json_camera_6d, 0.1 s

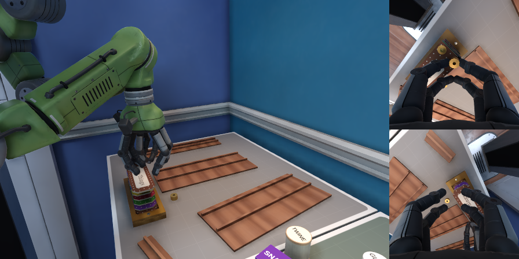R -108 85 551, 6 95 31, -99 1 16, 28, tips 18 -22 147, 18 22 147, -18 22 146, -18 -22 147. L -148 86 707, 5 95 32, 42 -31 85, 14, tips 19 15 146, 18 -15 146, -18 -6 143, -18 6 143. Base. Camera 386, -5 -95 -31
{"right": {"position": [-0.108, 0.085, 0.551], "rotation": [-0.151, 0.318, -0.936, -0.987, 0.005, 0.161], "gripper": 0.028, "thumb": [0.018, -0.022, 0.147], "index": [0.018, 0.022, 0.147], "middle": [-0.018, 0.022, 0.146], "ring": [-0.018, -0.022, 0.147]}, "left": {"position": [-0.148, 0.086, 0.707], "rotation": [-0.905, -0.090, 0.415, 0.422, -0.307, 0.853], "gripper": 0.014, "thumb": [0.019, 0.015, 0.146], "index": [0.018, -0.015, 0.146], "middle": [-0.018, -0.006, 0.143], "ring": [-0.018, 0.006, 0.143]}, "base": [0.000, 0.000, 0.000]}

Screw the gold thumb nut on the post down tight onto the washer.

{"right": {"position": [-0.108, 0.085, 0.551], "rotation": [-0.151, 0.318, -0.936, -0.987, 0.005, 0.161], "gripper": 0.028, "thumb": [0.018, -0.022, 0.147], "index": [0.018, 0.021, 0.147], "middle": [-0.018, 0.022, 0.147], "ring": [-0.018, -0.021, 0.147]}, "left": {"position": [-0.154, 0.089, 0.700], "rotation": [-0.552, -0.233, 0.801, 0.832, -0.216, 0.511], "gripper": 0.000, "thumb": [0.018, 0.007, 0.143], "index": [0.018, -0.003, 0.142], "middle": [-0.018, -0.005, 0.142], "ring": [-0.018, 0.005, 0.142]}, "base": [0.000, 0.000, 0.000]}
